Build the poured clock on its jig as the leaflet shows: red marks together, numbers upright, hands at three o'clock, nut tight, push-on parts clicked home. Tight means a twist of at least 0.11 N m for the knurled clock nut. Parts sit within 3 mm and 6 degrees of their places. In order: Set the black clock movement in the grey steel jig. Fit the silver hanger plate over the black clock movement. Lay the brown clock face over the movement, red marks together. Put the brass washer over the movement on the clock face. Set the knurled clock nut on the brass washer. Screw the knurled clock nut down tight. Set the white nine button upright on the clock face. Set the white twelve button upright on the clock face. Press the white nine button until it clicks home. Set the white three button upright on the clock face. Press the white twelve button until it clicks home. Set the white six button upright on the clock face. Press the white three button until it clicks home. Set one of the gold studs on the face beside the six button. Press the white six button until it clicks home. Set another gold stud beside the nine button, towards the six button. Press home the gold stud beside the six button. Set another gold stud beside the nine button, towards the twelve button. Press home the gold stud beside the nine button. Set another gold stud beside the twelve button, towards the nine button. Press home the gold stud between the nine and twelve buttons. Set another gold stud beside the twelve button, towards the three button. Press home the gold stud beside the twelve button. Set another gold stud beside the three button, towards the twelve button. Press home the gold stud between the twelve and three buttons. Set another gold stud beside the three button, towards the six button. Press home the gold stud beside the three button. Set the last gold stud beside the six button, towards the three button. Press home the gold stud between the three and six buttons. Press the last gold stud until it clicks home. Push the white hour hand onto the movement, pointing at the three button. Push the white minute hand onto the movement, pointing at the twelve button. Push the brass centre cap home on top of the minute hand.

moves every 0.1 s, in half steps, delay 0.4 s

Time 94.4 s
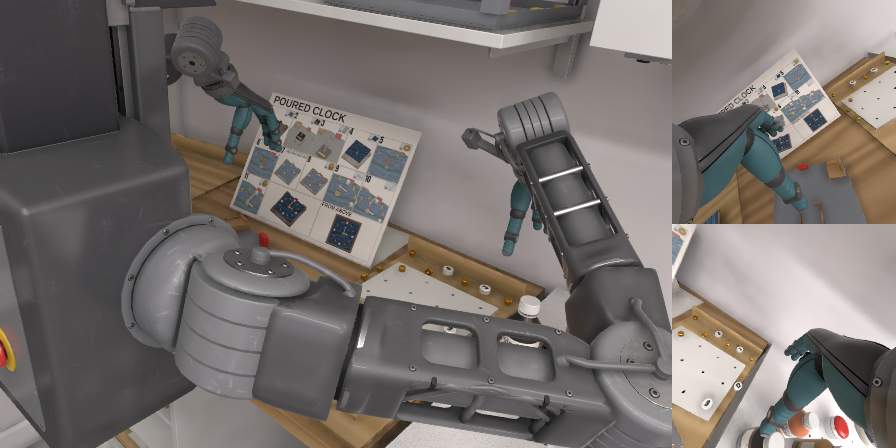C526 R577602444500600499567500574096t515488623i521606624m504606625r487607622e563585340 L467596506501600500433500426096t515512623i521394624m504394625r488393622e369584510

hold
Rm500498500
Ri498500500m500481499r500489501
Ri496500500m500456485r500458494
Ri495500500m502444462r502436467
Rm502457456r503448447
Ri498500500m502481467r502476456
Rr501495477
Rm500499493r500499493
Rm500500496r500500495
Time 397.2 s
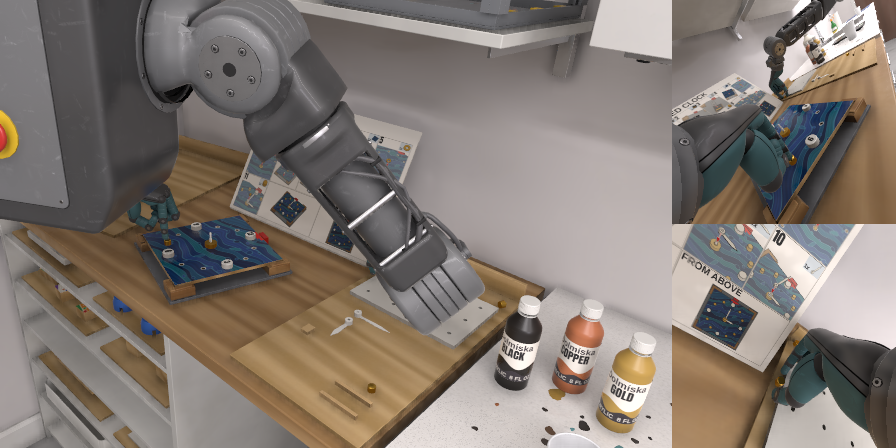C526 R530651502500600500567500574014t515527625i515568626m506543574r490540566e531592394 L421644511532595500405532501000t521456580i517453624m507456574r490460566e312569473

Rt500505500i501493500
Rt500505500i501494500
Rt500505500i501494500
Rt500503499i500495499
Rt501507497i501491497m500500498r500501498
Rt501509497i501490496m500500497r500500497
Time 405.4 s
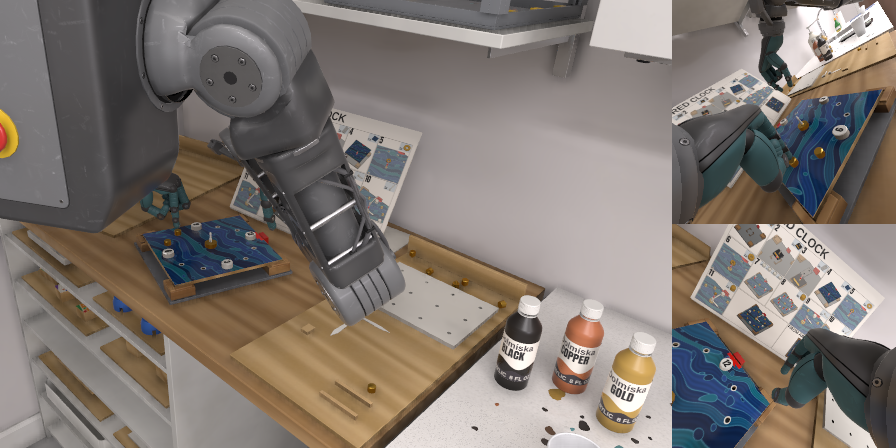C526 R482631506500600500564500577014t515527624i515567625m507543574r490541566e511602410 L424644522533594500406533501000t521456580i518453624m507456574r490460566e318572477

R610504470498536499500
R612504471500536500500e528488473
R613506469501536498500e526486475
R613506469500538497500e521488478
R610508470498538499500e518490483
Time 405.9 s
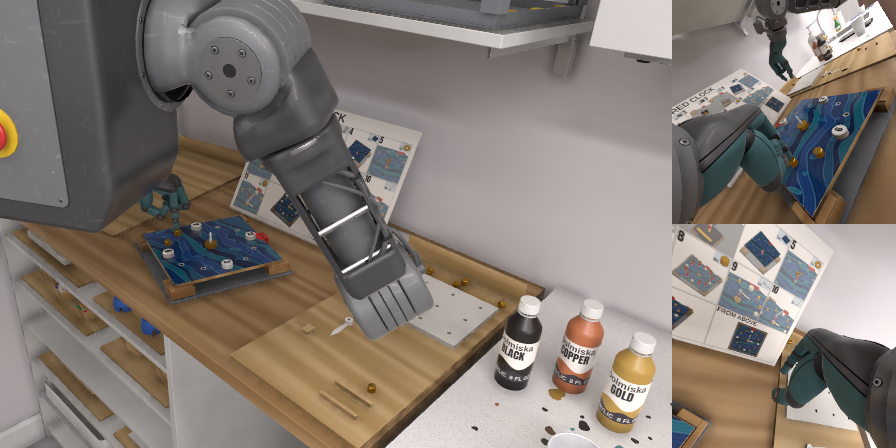C526 R510631497500600500585501552014t515527624i515567625m507543574r490541566e518600400 L424644522533595500405533501000t521456580i518453624m507456574r490460566e318572476

R610510470500538500500
R611510468500536500500
R611512468500536500500
R612514471498536499500
R610516470500536497500e514488508
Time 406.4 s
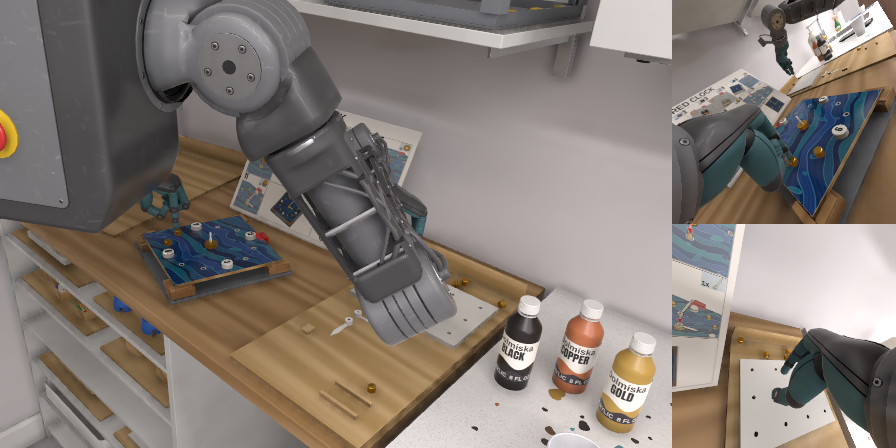C526 R539633489500600500598500521014t515527624i515567625m507543574r490541566e524597394 L424644522533595500405533501000t521456580i518453624m507456574r490460566e318572477

R609520471501536498500e516486512
R604524471501534498500
R591528475500530500500
R573528479498524499500
R551528486498518499500
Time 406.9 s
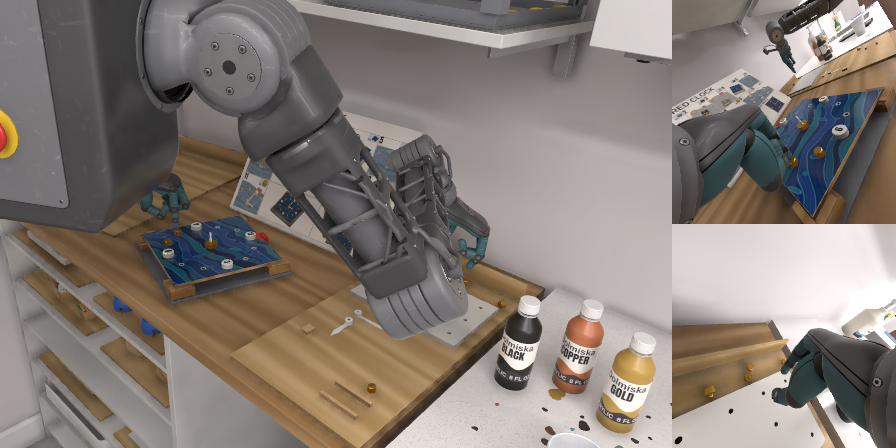C526 R567636481500600500599500489014t515527624i515567625m507543574r490541566e527595394 L424643522533595500405533501000t521456580i518453624m507456574r490460566e318572477

R529526492501510498500
R512516497501504498500
hold
hold
hold
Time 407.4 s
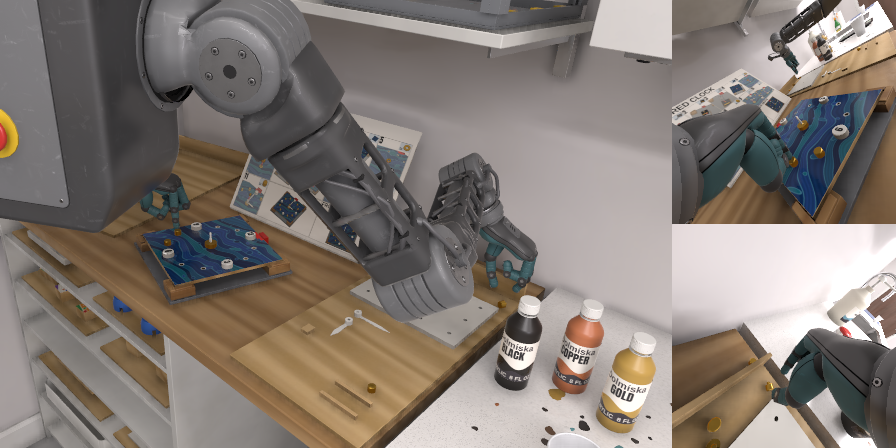C526 R587643476500600499594500467014t515527624i515567625m507543574r490541566e529593399 L424644522533595500405533501000t521456580i518453624m507456574r490460566e318572477

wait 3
R491496508500504500500 L499504502
R482492517500510500500 L499508502
R468492529500516500500
R461494536500520500500
R451496546500524500500
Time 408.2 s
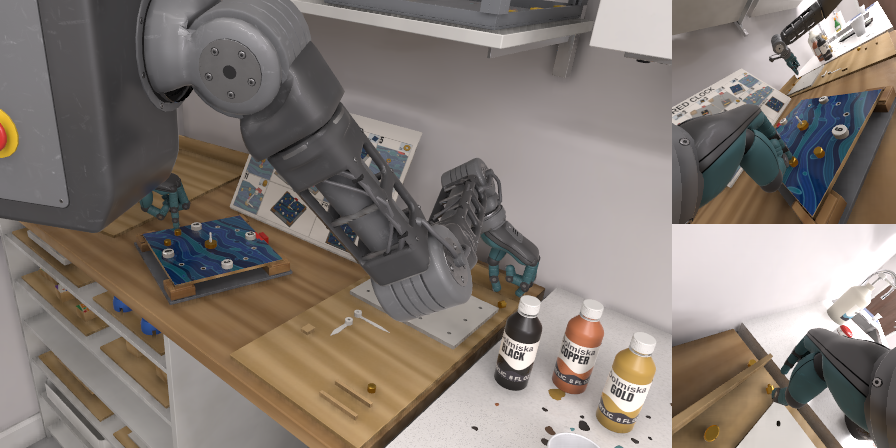C526 R588645476500600500594500466014t515527624i515567625m507543574r490541566e529593399 L424644522533595500405533501000t521456580i518453624m507456574r490460566e318572477

R447498550500528500500
R450500547500526500500
R457504538500522500500
R471508526500516500500
R480510517500510500500
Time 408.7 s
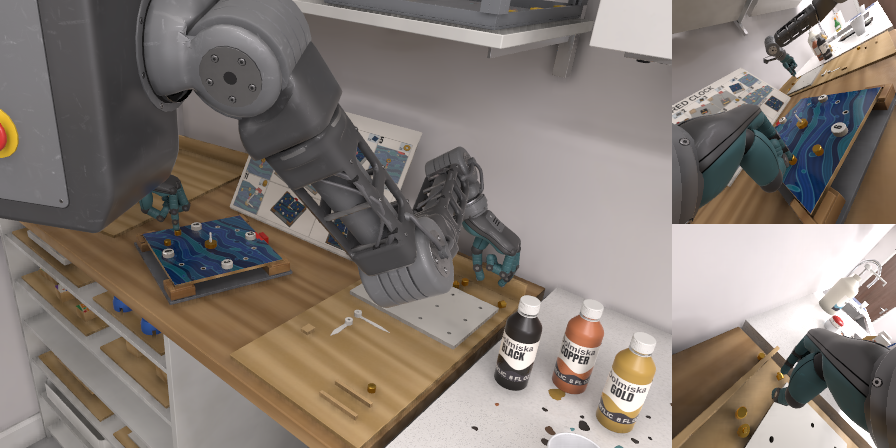C526 R579643483500600500588500453014t515527624i515567625m507543574r490541566e525594409 L424645522533595500405533501000t521456580i518453624m507456574r490460566e319572476

R491506508
hold
hold
R500500500
hold
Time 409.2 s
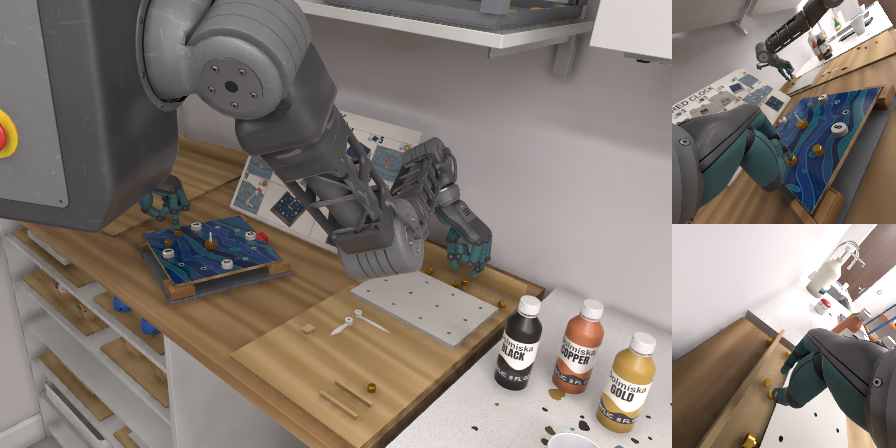C526 R570644492501600500579500438014t515527624i515567625m507543574r490541566e518594422 L424645522533595500405533501000t521456580i518453624m507456574r490460566e319572476

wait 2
R506508502
R510518503
R512524504
R509526504
R508524506
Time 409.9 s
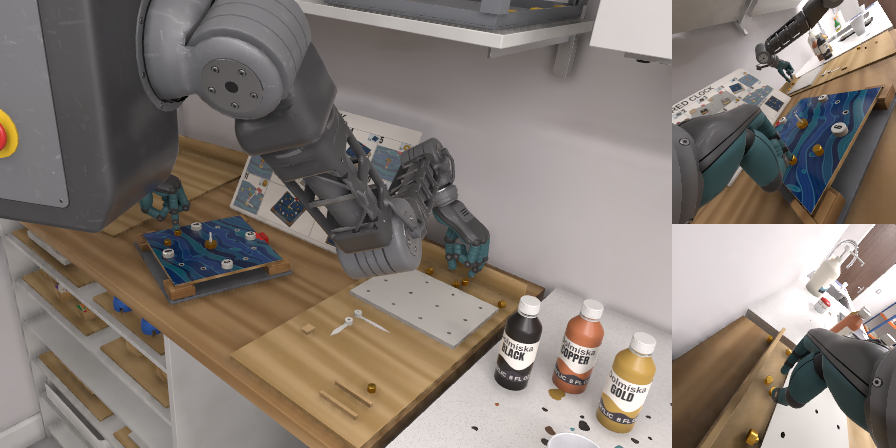C526 R570645492501600500579500438014t515527624i515567625m507543574r490541566e518594422 L424645522533595500405533501000t521456580i518453624m507456574r490460566e319572476

R505518504
R503510502
R500504500
hold
hold
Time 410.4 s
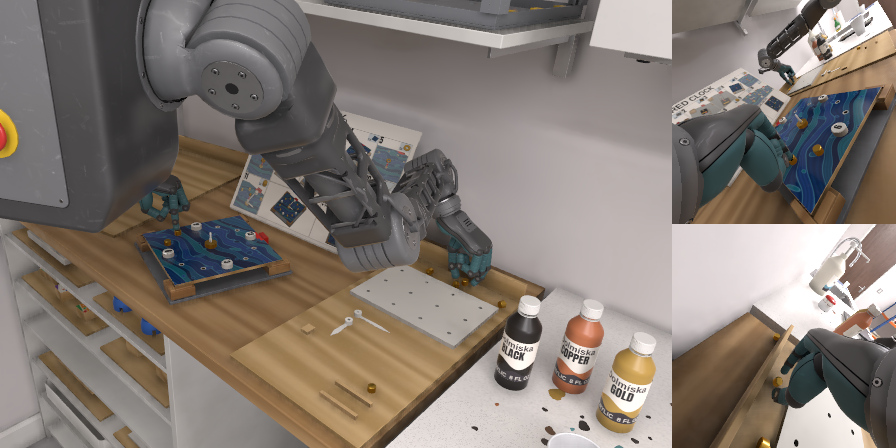C526 R572650493501600500579500438014t515527624i515567625m507543574r490541566e518593425 L424645522533595500405533501000t521456580i518453624m507456574r490460566e319572476

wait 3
R500502500t500505500i500496500
R500504500
Rt500505500i500496500
Rt500504500i500495500
Rt499504500
Rt500504500i501495500
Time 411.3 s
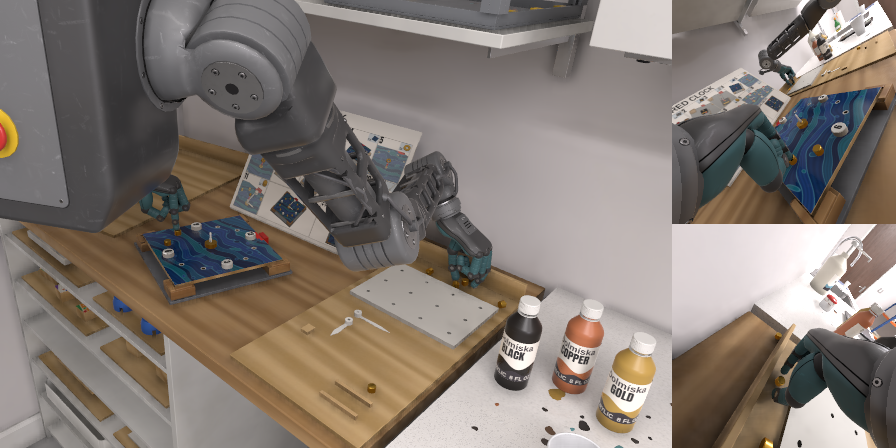C526 R572651493501600500579500438013t515527624i515567625m507543574r490541566e518593425 L424645522533595500405533501000t521456580i518453624m507456574r490460566e319572476

Rt500504500i501495500
Rt500502499i500497499
Rt501507497i501493497m500500498r500500498
Rt501508497i501492497m500500497r500500497
Rt501509497
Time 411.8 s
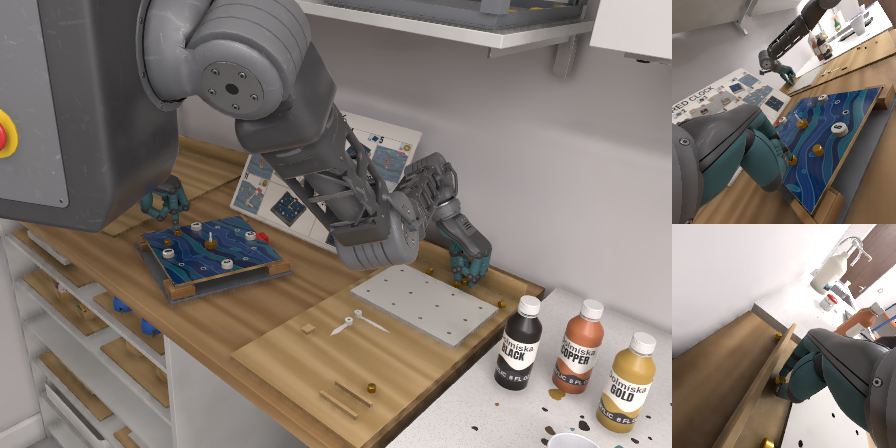C526 R572652494501600500579500438003t515534625i516561626m507543574r490541566e518593425 L424645522533595500405533501000t521456580i518453624m507456574r490460566e319572476

Rm500500497r500500497
R500498500i501492498m500500497r500500497 L498502499
R500490500t501508498m500500497 L498506499
R498480499499498502500m500500497r500500497e510498493 L497514498
R491472498499494502500 L495522494
